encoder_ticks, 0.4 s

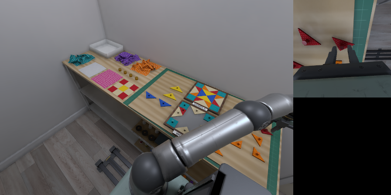R joints 119 65 -8 40 8 75 -38, -338 -611 871, 0 0 -100, -100 -5 0, 30. Torso joints 474. Base. Camera -18 87 1487, 43 -54 -72, -79 -62 0
3401,2791,1953,2502,2137,2904,1621,30,474,0,0,2048

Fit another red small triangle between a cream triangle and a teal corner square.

3400,2800,1953,2513,2137,2883,1621,30,474,0,0,2048
